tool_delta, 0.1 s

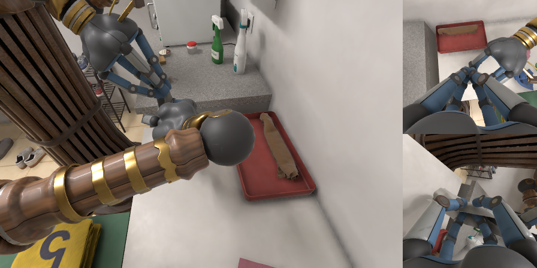R -122 357 368, -52 53 66, 28 -62 73, 23, tips 0 -22 179, 21 0 179, 0 21 179, -22 0 179. L -112 251 390, 61 79 -3, 53 -44 -72, 0, tips 0 7 182, 11 -2 184, 0 -11 182, -11 -1 182. Base. Camera 1419, -4 74 68, 100 5 0

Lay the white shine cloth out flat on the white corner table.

R498499504500500500498t500501500i500500500m500500500r500500500 L500500500t500473483i460502474m500537474r536501474 B500500500
